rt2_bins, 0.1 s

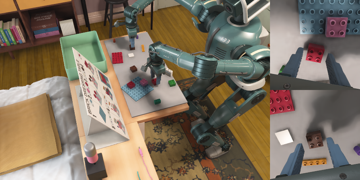R 466 -347 54, 0 0 -100, -11 -99 0, 46. L 431 -21 40, -1 0 -100, 19 -98 0, 46. Base. Camera 789 862 1028, -17 -64 -75, -96 29 -3

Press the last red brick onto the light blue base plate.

0 128 128 128 128 128 128 148 128 128 125 128 128 128 241 128 128 128
